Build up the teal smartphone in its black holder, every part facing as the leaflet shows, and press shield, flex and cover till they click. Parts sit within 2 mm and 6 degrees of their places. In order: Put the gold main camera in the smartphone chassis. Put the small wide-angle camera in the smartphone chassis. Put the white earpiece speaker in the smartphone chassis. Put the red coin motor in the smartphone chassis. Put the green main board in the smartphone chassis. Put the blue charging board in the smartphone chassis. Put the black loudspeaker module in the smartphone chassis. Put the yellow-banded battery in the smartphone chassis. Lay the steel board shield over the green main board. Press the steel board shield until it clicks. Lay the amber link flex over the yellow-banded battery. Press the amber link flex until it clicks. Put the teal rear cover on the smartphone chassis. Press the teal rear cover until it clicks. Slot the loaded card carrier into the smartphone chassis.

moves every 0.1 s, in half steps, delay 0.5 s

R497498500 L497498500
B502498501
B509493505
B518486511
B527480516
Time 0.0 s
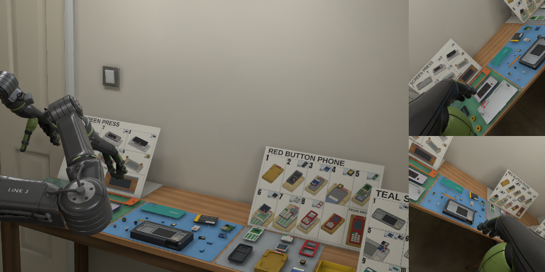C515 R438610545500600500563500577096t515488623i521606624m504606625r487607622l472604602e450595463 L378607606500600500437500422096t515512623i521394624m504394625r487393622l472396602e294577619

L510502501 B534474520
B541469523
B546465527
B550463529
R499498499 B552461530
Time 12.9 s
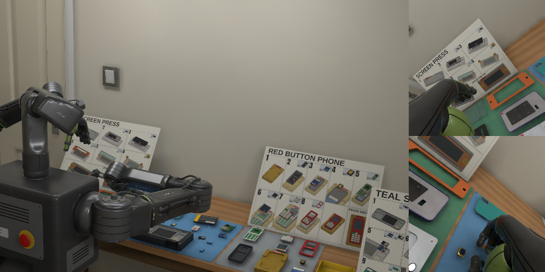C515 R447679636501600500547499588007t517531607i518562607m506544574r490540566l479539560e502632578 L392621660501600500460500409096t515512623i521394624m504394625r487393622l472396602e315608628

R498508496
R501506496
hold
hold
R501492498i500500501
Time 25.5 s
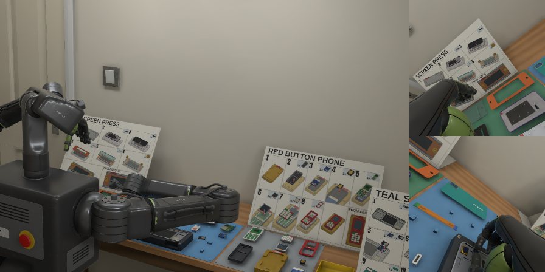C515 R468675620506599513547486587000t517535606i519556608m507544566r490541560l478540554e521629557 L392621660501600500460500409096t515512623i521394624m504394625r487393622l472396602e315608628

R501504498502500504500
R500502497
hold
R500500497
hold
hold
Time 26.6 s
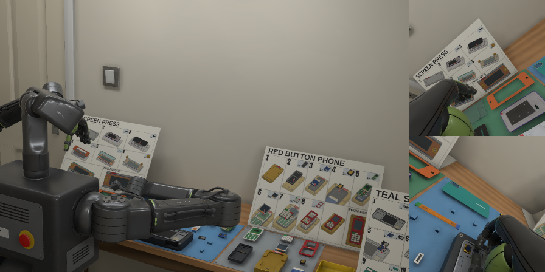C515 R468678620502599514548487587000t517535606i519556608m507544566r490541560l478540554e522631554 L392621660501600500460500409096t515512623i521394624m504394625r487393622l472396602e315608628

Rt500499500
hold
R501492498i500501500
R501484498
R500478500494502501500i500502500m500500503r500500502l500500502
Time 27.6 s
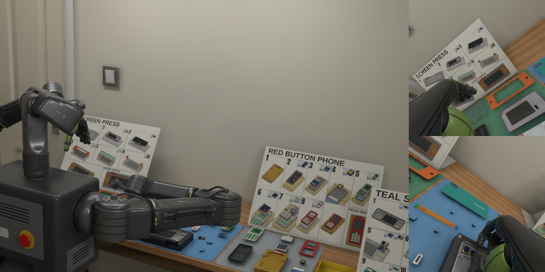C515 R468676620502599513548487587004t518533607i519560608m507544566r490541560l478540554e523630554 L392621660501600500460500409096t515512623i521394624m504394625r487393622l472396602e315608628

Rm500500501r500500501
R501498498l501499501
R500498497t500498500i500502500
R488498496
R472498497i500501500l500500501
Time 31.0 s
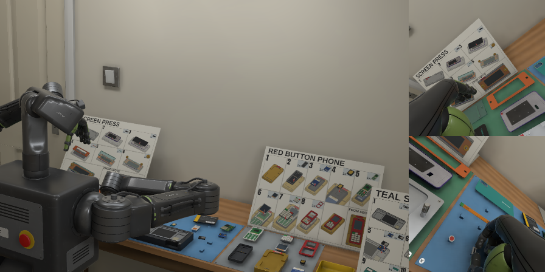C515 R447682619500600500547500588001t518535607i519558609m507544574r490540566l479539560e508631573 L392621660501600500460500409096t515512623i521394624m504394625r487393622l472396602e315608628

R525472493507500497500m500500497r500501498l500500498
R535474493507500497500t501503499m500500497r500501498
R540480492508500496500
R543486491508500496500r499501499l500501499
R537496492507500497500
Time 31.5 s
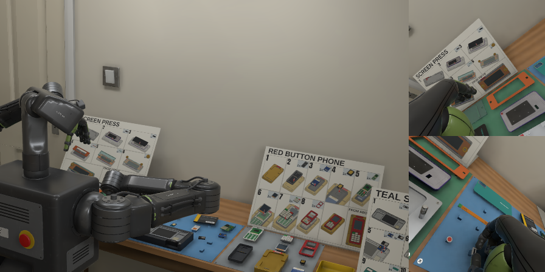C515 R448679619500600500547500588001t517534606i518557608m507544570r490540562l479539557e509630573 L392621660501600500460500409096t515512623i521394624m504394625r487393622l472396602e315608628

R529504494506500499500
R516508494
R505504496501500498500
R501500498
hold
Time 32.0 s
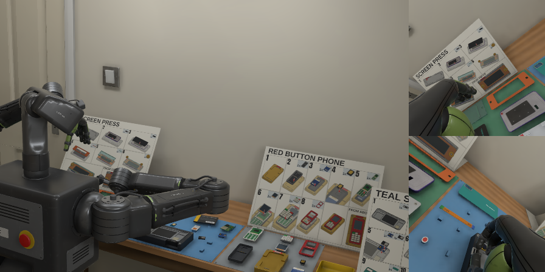C515 R457674618504600507547492588001t518534606i518557608m507544566r490541560l479540555e515626565 L392621660501600500460500409096t515512623i521394624m504394625r487393622l472396602e315608628

hold
R502502497503500502500
R502506497505498503500
R502506497
R502504497503498502500
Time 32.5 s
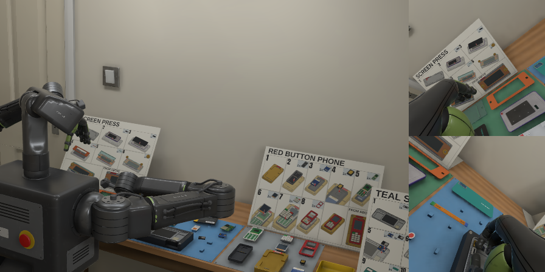C515 R461675617505599510547489588001t518534606i518557608m507544566r490541559l478540554e518627561 L392621660501600500460500409096t515512623i521394624m504394625r487393622l472396602e315608628

R501504498
R501502498502500501500
R500500497
hold
hold
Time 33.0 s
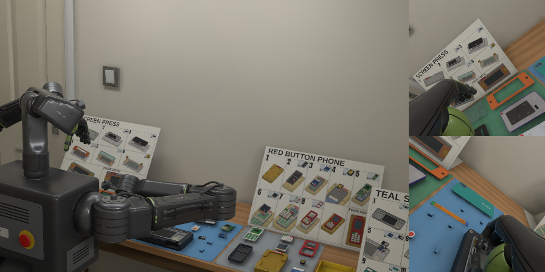C515 R462676617503599512546488588001t518534606i518557608m507544566r490541559l478540554e519628560 L392621660501600500460500409096t515512623i521394624m504394625r487393622l472396602e315608628

hold
Rt500501500i500498499
Rt500501500i500499500
Rt500498500i500502500
Rt500496500i499504500
Rt500497500i499505500m500500501r500500501l500500501
Rt500499500m500500503r500500502l500500502
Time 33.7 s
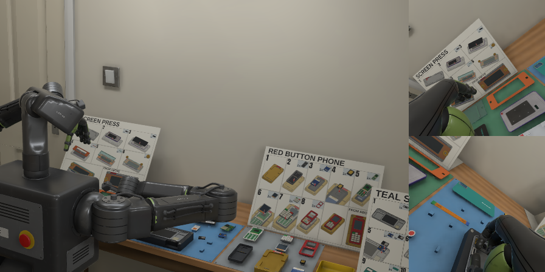C515 R462677617502599513546488588001t518534606i518557608m507544566r490541559l478540554e520629559 L392621660501600500460500409096t515512623i521394624m504394625r487393622l472396602e315608628

R500496497
R500490497
R501482498497500500500m500500501r500499501l501499501
R502476501492500501500m500500503r500500502l500500501
R502472501486500502500m499500504r500500502l500500502
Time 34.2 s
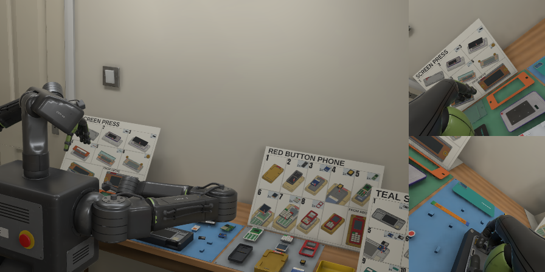C515 R462677617502599513546488588006t518532606i518561608m507544566r490541559l478540554e520629559 L392621660501600500460500409096t515512623i521394624m504394625r487393622l472396602e315608628

R500470500482500502500r500500502
R500476500484500501500m500500502r500500502
Rr500500502l501500501
Rm500500501
R500498497r500499501l501499501
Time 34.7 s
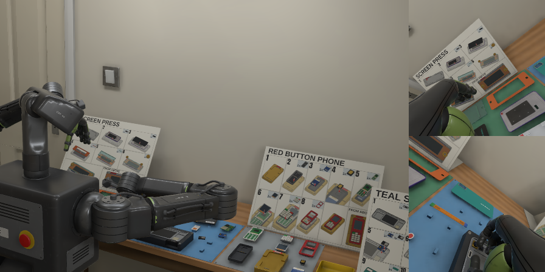C515 R462674617501600510546491588007t518532606i518562608m507544570r490541562l478540557e520627559 L392621660501600500460500409096t515512623i521394624m504394625r487393622l472396602e315608628

Rm500500501r500499501
R492498501t500501500i501498499
R477498505t500503499i501496498m500500498r500500498l500500498
R459502510t500501500i500498499m499500500r500501500l500500499
R445508512i500501501m500500501r500500501l500500501
R438514515500502500500
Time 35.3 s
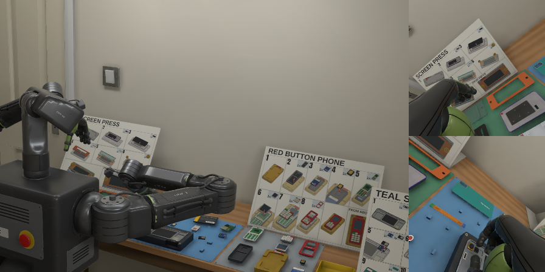C515 R461670617500600500546500589007t518532606i518562608m506543574r490541565l479540559e519623561 L392621660501600500460500409096t515512623i521394624m504394625r487393622l472396602e315608628

R435518515
R439520513
R450518511502502501500
R460518508
R471516506
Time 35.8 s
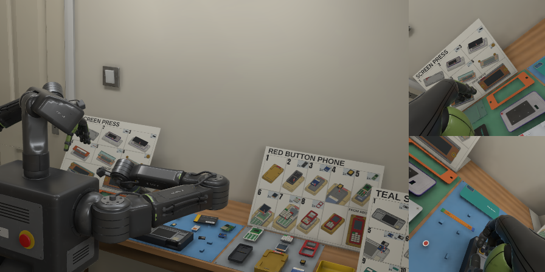C515 R453671619500600500546500589004t518533606i518560607m506543574r490541566l479539559e513623569 L392621660501600500460500409096t515512623i521394624m504394625r487393622l472396602e315608628

R483510503500500500500
R493504500
hold
hold
R501508498
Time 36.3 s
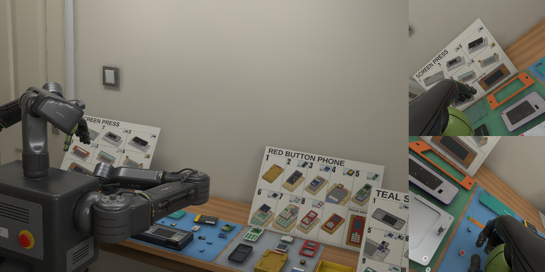C515 R438676623500600500548500588005t518533606i518561608m506543574r490540566l479539560e500627580 L392621660501600500460500408096t515512623i521394624m504394625r487393622l472396602e315608628

R501516498
R502518497
R502512497
R501506498
hold
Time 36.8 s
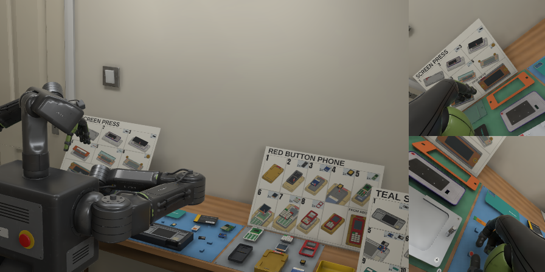C515 R436678624500600500548500588005t518533606i518561608m506543574r490540566l479539560e497628582 L392621660501600500460500409096t515512623i521394624m504394625r487393622l472396602e315608628

hold
hold
Rt500505500i500495500
hold
Ri500494499
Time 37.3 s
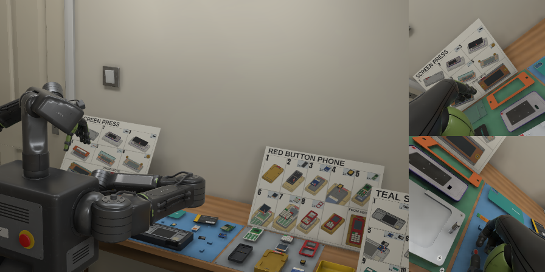C515 R436682624500600500548500588005t518533606i518561608m506543574r490540566l479539560e497630582 L392621660501600500460500409096t515512623i521394624m504394625r487393622l472396602e315608628

Ri501494499
Rt500498499i501498499m500500499r500500499l500500499
Rt500500498i500498498m500500497r500500497l500500497
R502494497t500502498l501500497
R505486496t500504498i500498499m500500497r500500497
R510478497t500504499m500500497r500500497l501501498
R518476496503500500500m500500497r500500497l500500498e511494491
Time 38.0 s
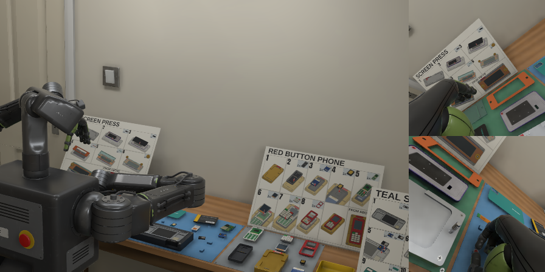C515 R436682624500600500548500588000t518536607i518556608m506543574r490540566l479539560e497630582 L392621660501600500460500409096t515512623i521394624m504394625r487393622l472396602e315608628

R529476494504500498500m500500497l500501498
R537478492506500499500i501497499r500501498l500501498
R546480491507500497500m500501498
R551482490507500497500
R560486489507500497500
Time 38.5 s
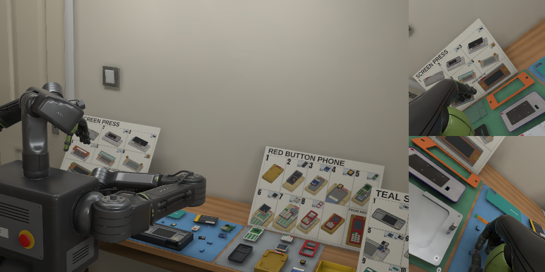C515 R437680624500600500548500588000t517536606i519556608m507543570r490540562l479539556e498628581 L392621660501600500460500409096t515512623i521394624m504394625r487393622l472396602e315608628

R565488488508500496500
R566492486508500496500
R563496488507500497500
R556500491507500497500
R549502490505500496500
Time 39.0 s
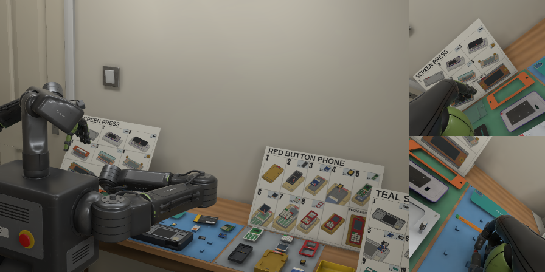C515 R446675623502600504547495588000t517536606i519556608m507544567r490541560l479541554e507626574 L392621660501600500460500409096t515512623i521394624m504394625r487393622l472396602e315608628

R537506492504500498500
R526512494
R516510494501500498500
hold
R501500498
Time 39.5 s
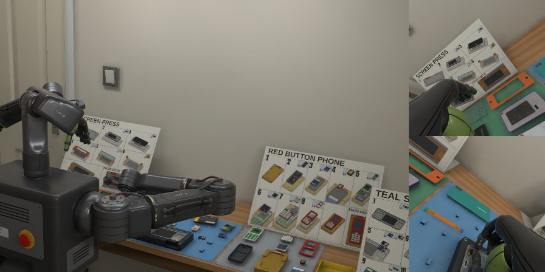C515 R463673620505599511547488587000t517536606i519556608m507545566r490541559l479541554e520625560 L392621660501600500460500409096t515512623i521394624m504394625r487393622l472396602e315608628

hold
hold
R500500497
R498504499
R500506500t502503498r500501499
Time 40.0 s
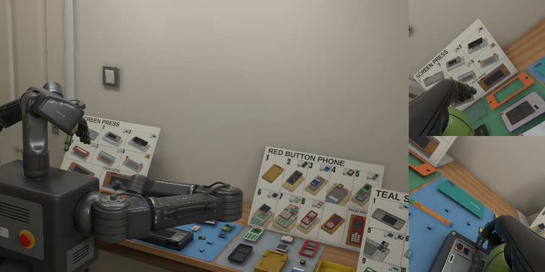C515 R471675618507599514547485587000t517536606i519556608m507545566r490541559l479541554e523626553 L392621660501600500460500409096t515512623i521394624m504394625r487393622l472396602e315608628

R500506500
R500504497
R500504497
hold
hold
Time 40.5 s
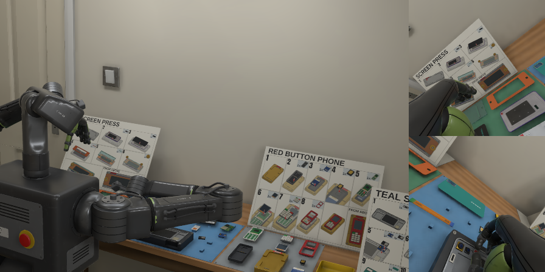C515 R471676619507599514547485587000t517536606i519556608m507545566r490541559l479541554e523627553 L392621660501600500460500409096t515512623i521394624m504394625r487393622l472396602e315608628

hold
Rt500501499i500498499
Rt500501500i500500501
Rt500498500i500502500
Rt500496501i500504500
